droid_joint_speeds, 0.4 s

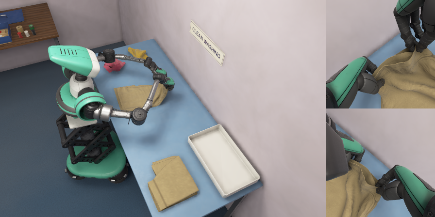R joints 86 33 -68 84 -123 70 -139, 651 -85 936, -1 9 -100, 99 17 1, 0, tips 14 42 124, 21 54 126, 5 54 126, -13 47 122, -27 49 110. L joints 84 25 -73 75 56 -62 44, 666 33 886, -3 -16 -99, -99 17 0, 0, tips 14 -43 122, 16 -58 126, 4 -56 125, -13 -50 121, -27 -52 109. Torso joints 203. Base. Camera 20 -1277 2320, 29 57 -77, 90 -43 2

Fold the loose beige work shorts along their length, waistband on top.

[-0.02, 0.09, 0.04, 0.16, 0.05, 0.05, 0.07, 1.00, 0.000, 0.000, 0.000, 0.000, 0.000, 0.000, 0.000, 0.000, 0.000, 0.000, 0.000, 0.000, 0.000, 0.000, 0.000, 0.07, 0.15, -0.05, 0.32, -0.01, -0.15, 0.17, 1.00, 0.000, 0.000, 0.000, 0.000, 0.000, 0.000, 0.000, 0.000, 0.000, 0.000, 0.000, 0.000, 0.000, 0.000, 0.000, 0.001, 0.000, 0.000, 0.000]
